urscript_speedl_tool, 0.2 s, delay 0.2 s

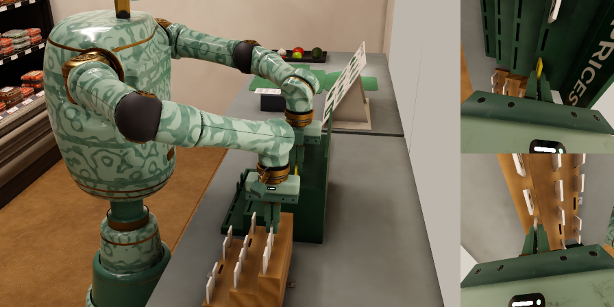R 84 629 1054, 0 100 0, -98 0 20, 4. L 161 584 1275, 0 100 1, 98 0 -20, 4. Base. Camera 778, -1 39 92, 100 1 0

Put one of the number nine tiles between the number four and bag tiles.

speedl(in_tool([0.000, 0.004, -0.041, 0.00, 0.00, 0.00]), a=5) # right
rq_move(255) # right
speedl(in_tool([0.001, -0.003, -0.014, 0.00, 0.00, 0.00]), a=5) # left
rq_move(200) # left
set_base([0.000, 0.000, 0.00])
